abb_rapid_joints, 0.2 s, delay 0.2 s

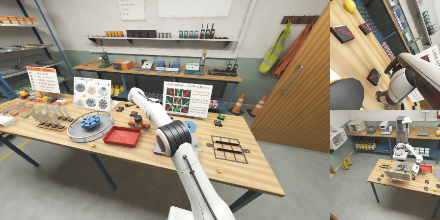R joints -44 50 50 -64 79 24, 710 424 73, 2 -36 -93, 100 5 0, 47, tips 21 19 176, 21 114 178, 9 61 105, -14 57 94, -31 55 85. Torso joints 453. Base. Camera 27 179 655, 79 18 -59, 23 -97 0
MoveAbsJ [-43.6,50.0,50.2,-63.8,78.6,23.8], vmax, fine, tool0;
g_MoveTo 47.2;
Set_thumb [21.4,19.1,176.5];
Set_index [21.5,113.8,177.7];
Set_middle [9.1,61.4,105.3];
Set_ring [-14.0,57.5,93.8];
Set_little [-30.6,55.3,84.6];
Set_torso [453.4];
Set_base [0.0,0.0,0.0];

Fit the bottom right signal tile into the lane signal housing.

MoveAbsJ [-43.1,53.9,46.5,-63.3,76.6,25.1], vmax, fine, tool0;
g_MoveTo 47.0;
Set_thumb [21.5,18.8,176.5];
Set_index [21.5,114.0,177.7];
Set_middle [9.1,61.8,104.9];
Set_ring [-14.0,57.6,93.4];
Set_little [-30.4,55.3,84.4];
Set_base [0.2,0.0,0.0];
